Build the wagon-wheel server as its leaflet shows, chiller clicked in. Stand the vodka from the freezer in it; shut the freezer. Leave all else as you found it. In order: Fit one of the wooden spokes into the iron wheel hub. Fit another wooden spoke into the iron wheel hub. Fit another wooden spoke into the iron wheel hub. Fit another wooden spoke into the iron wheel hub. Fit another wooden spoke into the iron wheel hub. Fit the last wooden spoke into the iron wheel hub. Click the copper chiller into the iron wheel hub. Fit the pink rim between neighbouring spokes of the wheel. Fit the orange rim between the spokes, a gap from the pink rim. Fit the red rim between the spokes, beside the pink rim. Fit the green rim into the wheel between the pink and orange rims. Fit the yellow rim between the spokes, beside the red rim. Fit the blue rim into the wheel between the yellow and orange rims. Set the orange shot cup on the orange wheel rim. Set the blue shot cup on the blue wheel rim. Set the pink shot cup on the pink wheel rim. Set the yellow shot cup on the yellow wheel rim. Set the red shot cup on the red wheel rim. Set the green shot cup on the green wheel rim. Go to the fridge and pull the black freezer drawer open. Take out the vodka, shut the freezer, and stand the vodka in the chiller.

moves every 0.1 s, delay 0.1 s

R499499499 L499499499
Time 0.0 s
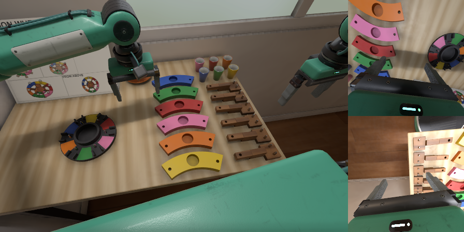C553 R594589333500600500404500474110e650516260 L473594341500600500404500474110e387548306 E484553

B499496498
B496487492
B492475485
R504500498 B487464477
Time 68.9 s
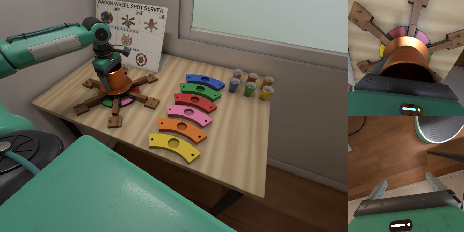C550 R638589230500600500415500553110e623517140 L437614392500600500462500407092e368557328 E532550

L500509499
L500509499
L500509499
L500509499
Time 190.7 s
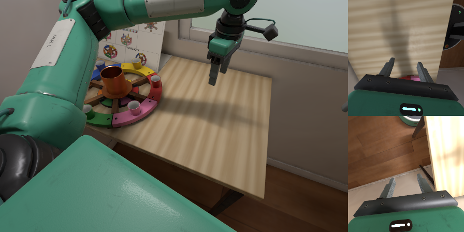C550 R624581319500600500415500553062e650550232 L535578354499600500439499421064e444538367 E532550

E485496
E463491
E436483
E409476
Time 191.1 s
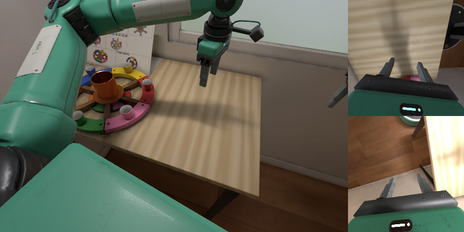C549 R616582329500600500411500546062e649550245 L524579356499600500447499415064e432538361 E526549

E383470
E362465
E345460
E334457
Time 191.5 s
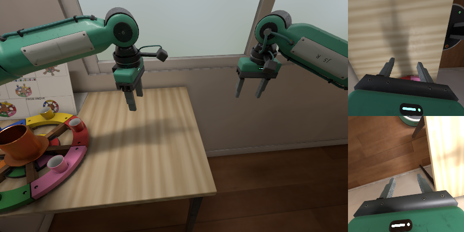C541 R554584371500600500400500497062e624552314 L461581351500600500494499400064e378541310 E497542

E329456
E330456
E336458
E348461
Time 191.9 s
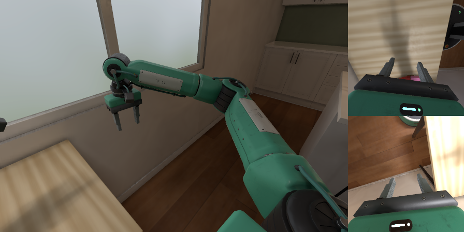C530 R445588369500600500428500430062e536556374 L390585292500600499563499422064e356545206 E455531

E365465
E388471
E415478
E445486
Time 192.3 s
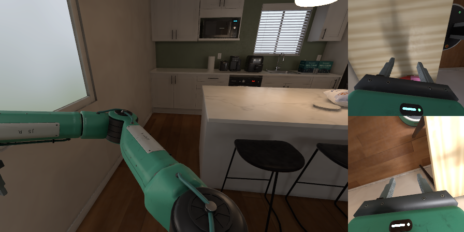C522 R377592316500600500478500403062e451560370 L373588221500600499595499469064e391548131 E422522

hold
hold
hold
hold
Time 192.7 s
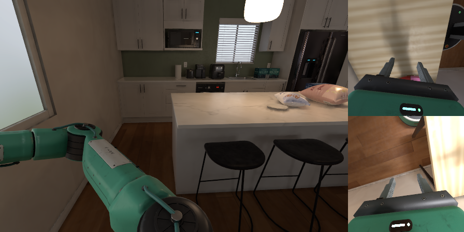C520 R366592298500600500491500400062e431561361 L376589203500600500598499482064e406549116 E414520

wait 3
B500500499
B501499494
B501498487
B501497479
B502495472
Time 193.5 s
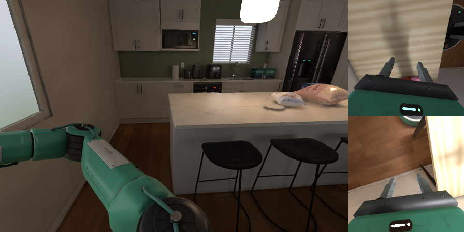C520 R366592298500600500492500400062e431561361 L376589203500600500598500483064e406549116 E414520

B503494466
B503493460
B503493453
B504492447
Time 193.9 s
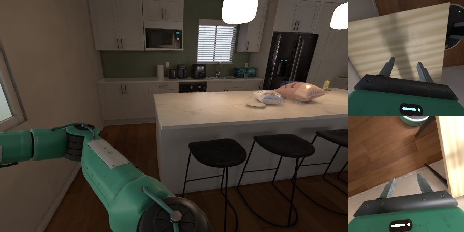C520 R366592298500600500492500400062e431561361 L376589203500600500598499483064e406549116 E414520

B504490442
B504489438
B505489432
B505489428
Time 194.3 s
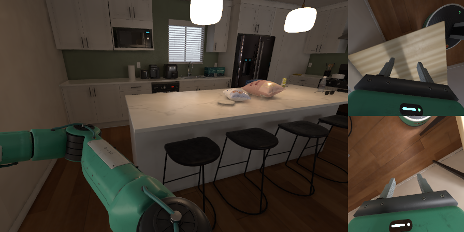C520 R366592298500600500492500400062e431561361 L376589203501600500598499483064e406549116 E414520

B505487425
B505487422
B505487420
B506486417
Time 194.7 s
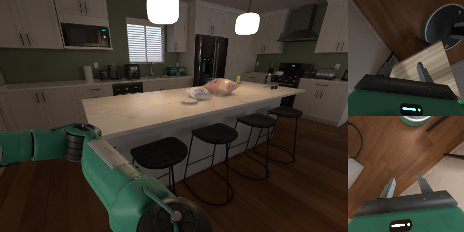C520 R366592298500600500492500400062e431561361 L376589203501600500598499483064e406549116 E414520

B506486417
B505486417
B505486416
B506486415
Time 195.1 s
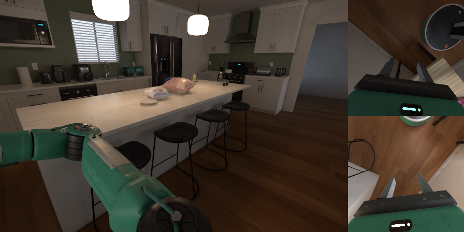C520 R366593298500600500492500400062e432561361 L376589203501600499598499483064e406549116 E414520

B506486417
B505487420
B505487422
B505488425
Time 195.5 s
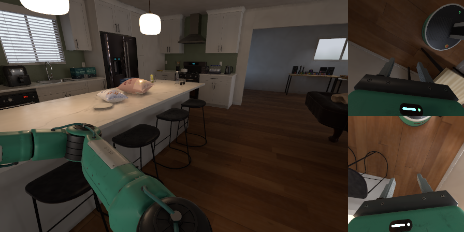C520 R366593298500600500492500400062e431561361 L376589203501600499598499483064e406549116 E414520

B505488428
B505489432
B505489437
B504490442
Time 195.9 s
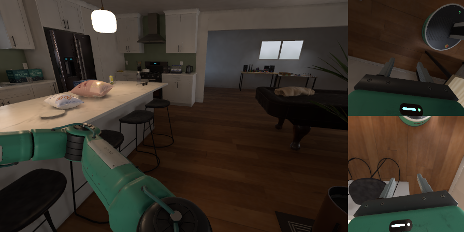C520 R366592298500600500492500400062e431561361 L376589203501600499598499483064e406549116 E414520

B503491448
B503493454
B503494459
B503495465
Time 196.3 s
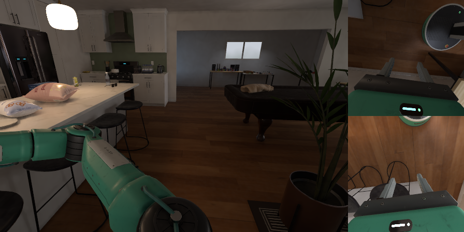C520 R366592298500600499492499400062e431561361 L376589203500600499598499483064e406549116 E414520

B502495472
B501496480
B501498487
B501499493
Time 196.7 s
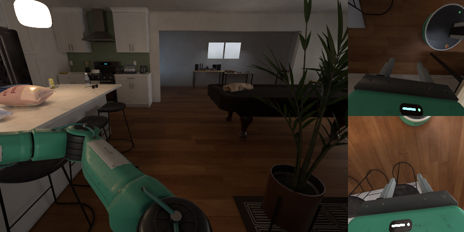C520 R366592298500600499492500400062e431561361 L376589203501600499598499483064e406549116 E414520

B502500496
B505499495
B509498489
B514497483
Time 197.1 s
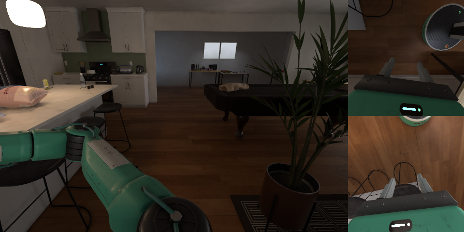C520 R366592298500600500492500400062e431561361 L375589203500600500598500483064e405549116 E414520

B519496478
B523494473
B527493468
B531493463
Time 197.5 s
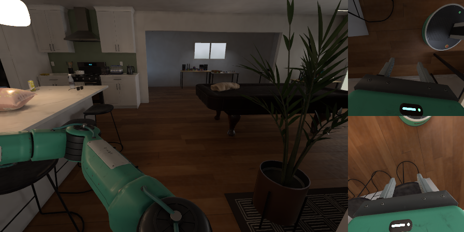C520 R366592298500600500492500400062e431561361 L375589203500600500598500483064e405549116 E414520

B535492459
B539490454
B542489449
B545488446
